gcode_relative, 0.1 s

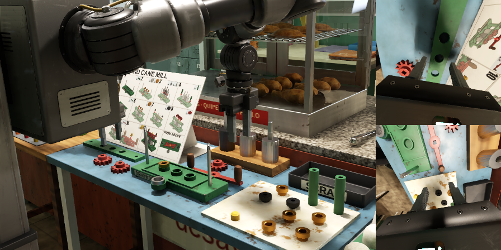R 485 -224 167, 0 0 -100, 100 -3 0, 50. L 473 330 48, 0 0 -100, 100 0 0, 57. Base. Camera -442 -908 557, 69 65 -30, 67 -74 -5

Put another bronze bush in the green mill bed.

T1 G91 G1 X5.4 Y-18.3 Z-12.3
